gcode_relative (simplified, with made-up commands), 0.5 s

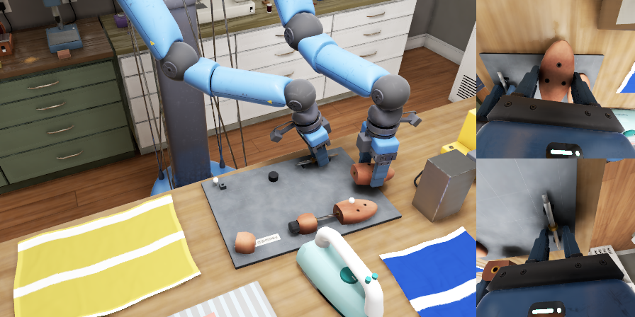R 487 158 30, 5 34 -94, -99 17 0, 29. L 628 200 65, 0 0 -100, 94 -34 0, 63. Base. Camera 1121 -423 733, -68 36 -64, 49 87 -3

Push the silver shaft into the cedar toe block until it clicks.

T1 G91 G1 X0.4 Y0.6 Z-2.1 A0.0 B0.0 C0.0 S0.0
T2 G91 G1 X0.0 Y0.0 Z0.0 A0.0 B0.0 C0.0 S53.3
